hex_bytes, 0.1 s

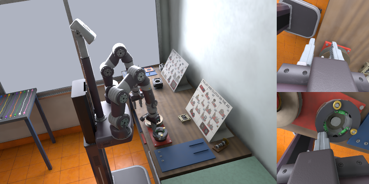R -12 1097 1249, 0 100 -1, 69 0 -73, 0. L -124 1058 1485, 1 100 0, 93 0 37, 39. Base. Camera 1188, -6 53 85, 99 11 0

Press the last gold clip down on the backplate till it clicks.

80380281A800800800FEC80080080080080080094F800800800
